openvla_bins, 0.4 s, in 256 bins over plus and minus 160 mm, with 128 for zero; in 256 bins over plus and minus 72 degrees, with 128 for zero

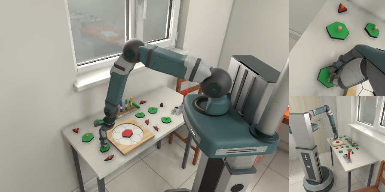R -225 277 1121, 6 100 6, -48 -2 88, 6, tips 16 35 125, 24 56 125, 6 57 124. Base. Camera 859, 4 -85 -52

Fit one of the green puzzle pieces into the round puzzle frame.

128 129 127 128 128 128 35 128 120 129 128 132 128 128 132 127 128 128 128
